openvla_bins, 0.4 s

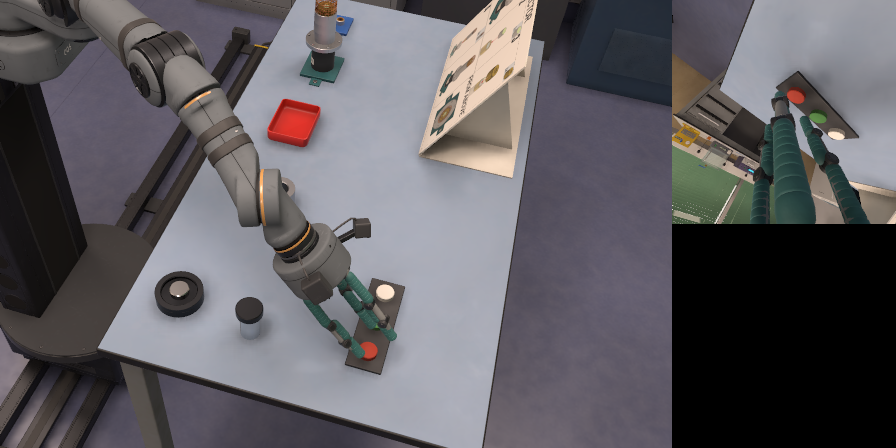R 55 171 1161, 53 70 48, -77 17 61, 50. Camera 1904, 6 -65 -75

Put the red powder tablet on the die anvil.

128 133 133 128 128 128 99
